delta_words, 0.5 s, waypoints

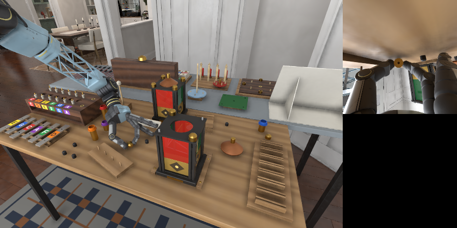R -202 515 616, 41 63 -65, 89 -14 43, 19, tips 0 -26 176, 30 105 172, 0 16 177, -30 127 155. Base. Camera 541, -2 53 85, 100 4 0

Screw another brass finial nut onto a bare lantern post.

R down 2 close 15t500506498i500503498m500490496r500501499 B500500500
